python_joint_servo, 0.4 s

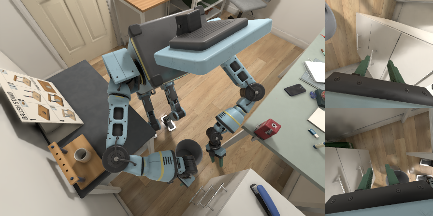R joints 108 34 -100 95 63 -79 -37, 548 -202 678, 15 -18 -97, -97 -24 -11, 36. L joints 103 19 -118 89 17 -55 30, 583 73 598, 66 -9 -74, 74 19 64, 50. Torso joints 320. Base. Camera 536 -330 1567, -41 27 -87, 49 87 3
right.servo_j([1.890, 0.592, -1.740, 1.650, 1.106, -1.386, -0.639])
right.gripper.move(0.036)
left.servo_j([1.798, 0.333, -2.060, 1.548, 0.298, -0.964, 0.518])
left.gripper.move(0.050)
torso.move(0.320)
base.move(0.000, 0.000, 0.000)

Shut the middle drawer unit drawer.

finish()
